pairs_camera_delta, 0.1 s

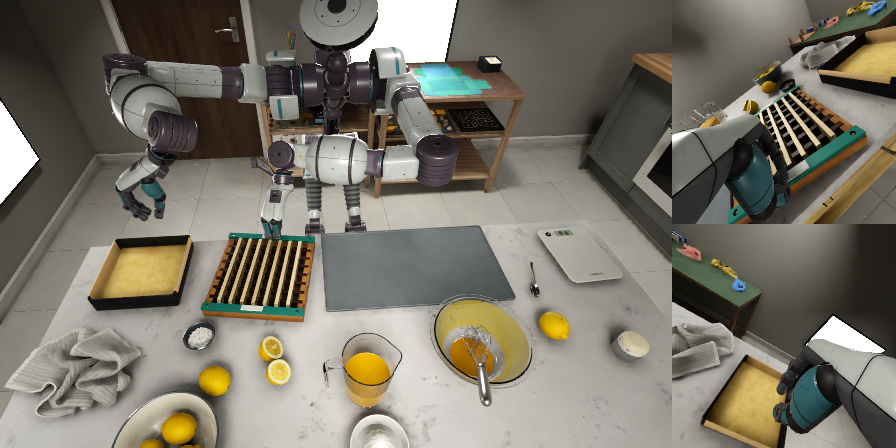R -478 -29 970, 0 72 69, -100 -1 0, 15, tips 22 40 153, 30 75 154, 6 76 155. L -194 31 1202, -1 72 69, 12 -69 72, 0, tips 24 -49 134, 28 -65 136, 9 -54 88. Base. Camera 913, 0 -72 -70

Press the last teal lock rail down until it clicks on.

R: thumb thumb_x=+0 thumb_y=+0 thumb_z=+0 index index_x=+0 index_y=+0 index_z=+0 middle middle_x=+0 middle_y=-1 middle_z=+0 | L: position x=+0 y=+0 z=+0 thumb thumb_x=+0 thumb_y=-2 thumb_z=-1 index index_x=+0 index_y=+2 index_z=-1 middle middle_x=+0 middle_y=-1 middle_z=-2 | base forward=+0 left=+0 turn_left=+0.0
